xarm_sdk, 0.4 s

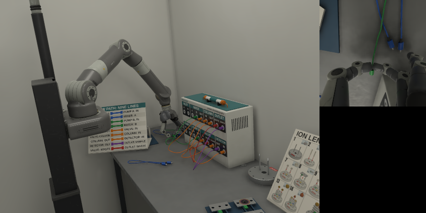R 605 223 34, 7 -14 -99, 100 7 6, 0, tips 0 -13 157, 30 101 173, 0 9 160, -30 101 174. Base. Camera -117 -1414 689, 36 90 -25, 91 -39 -11
arm.set_servo_cartesian([605.4, 223.1, 33.9, 176.4, 8.1, 93.8])
arm.set_gripper_position(0)
arm.move_thumb(0.0, -13.4, 157.3)
arm.move_index(30.3, 101.0, 173.3)
arm.move_middle(0.0, 9.3, 160.2)
arm.move_ring(-30.3, 101.1, 174.5)
base.move(0.0, 0.0, 0.0)

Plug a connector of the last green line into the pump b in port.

arm.set_servo_cartesian([619.2, 231.7, 109.6, 178.7, 4.1, 104.9])
arm.move_thumb(0.0, -8.7, 154.7)
arm.move_index(30.3, 95.6, 175.8)
arm.move_middle(0.0, 0.6, 155.6)
arm.move_ring(-30.3, 107.4, 170.0)
base.move(-0.1, 0.0, 0.0)
